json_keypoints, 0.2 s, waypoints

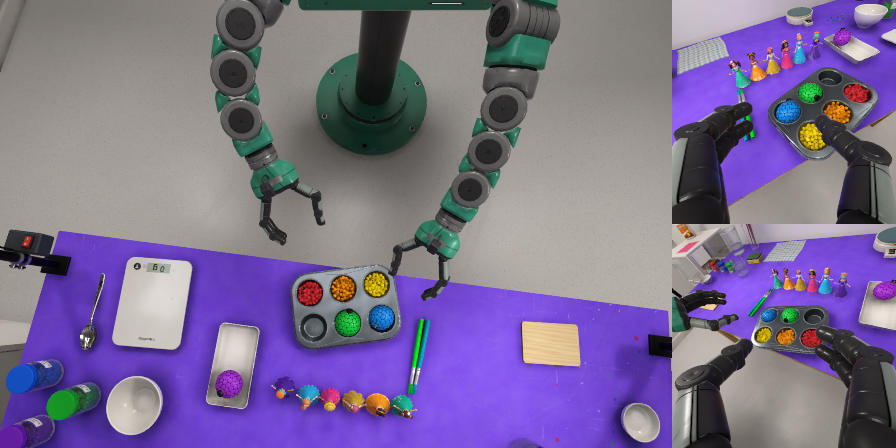R 841 -248 990, 72 41 -56, 35 -91 -21, 70, tips 0 -44 145, 12 43 147, -12 43 147. L 945 -9 909, 72 -43 -54, -58 -81 -13, 69, tips 0 43 146, 12 -42 147, -12 -43 147. Camera 1014 -174 1777, -22 0 -97, 0 100 0
{"right": {"points": [754.6, -296.7, 1056.8, 825.2, -206.7, 999.1, 856.9, -288.5, 980.1], "thumb": [0.0, -44.0, 145.5], "index": [11.5, 42.8, 146.7], "middle": [-11.5, 43.0, 146.6]}, "left": {"points": [858.3, 42.9, 974.1, 919.4, -44.5, 903.3, 970.7, 27.1, 915.0], "thumb": [0.0, 43.4, 145.7], "index": [11.5, -42.3, 146.5], "middle": [-11.5, -42.8, 146.7]}}

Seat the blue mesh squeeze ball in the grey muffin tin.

{"done": true}
